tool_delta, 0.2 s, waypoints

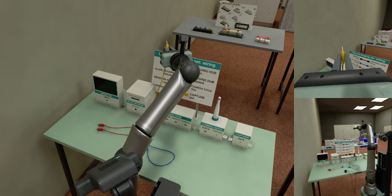R 86 427 915, -22 9 97, 97 0 22, 11. Base. Camera 1071, 0 59 81, 100 0 0

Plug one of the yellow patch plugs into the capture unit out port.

R498555483478500502495 B500500500
